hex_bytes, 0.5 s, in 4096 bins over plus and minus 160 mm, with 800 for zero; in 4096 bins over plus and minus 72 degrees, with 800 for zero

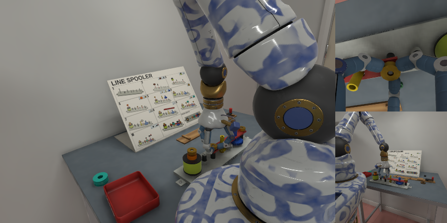R 124 338 532, 0 100 0, -100 0 5, 21, tips 0 -19 132, 17 6 131, -12 13 131. Base. Camera 1185, -3 35 94, 100 8 0

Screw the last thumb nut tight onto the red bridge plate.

80080C80A7F87FF9B7F548007E88198098268187CC7EF819800800800
